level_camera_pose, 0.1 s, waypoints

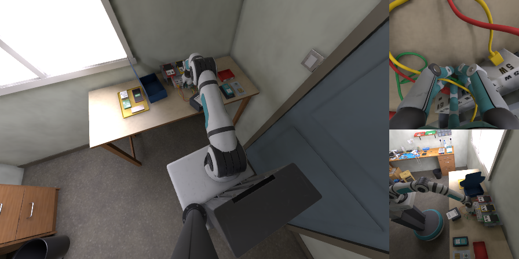R -55 820 857, -6 97 25, -22 -26 94, 23, tips 0 -14 146, 13 -4 146, 11 11 147, -18 23 146, -14 -5 146. Base. Camera 1696, 0 89 46, 100 0 0
R486705464494597525478474594023t500500500i500500500m500500500r500500500l500500500 B500500500

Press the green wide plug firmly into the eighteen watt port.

R486705464494597525477474594005t500504497i495502497m493495496r506493497l506502497 B501500500
